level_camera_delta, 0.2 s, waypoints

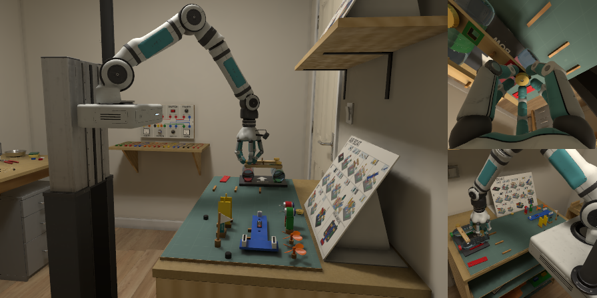R 110 264 1394, 0 100 0, -98 0 20, 32, tips 0 -24 146, 23 -7 146, 14 20 146, -14 19 146, -23 -8 146. Base. Camera 1245, 0 15 99, 100 -1 0

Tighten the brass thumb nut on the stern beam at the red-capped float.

R500500500500501501498t500501500i499500500m499498500r501499500l501501500 B500500500
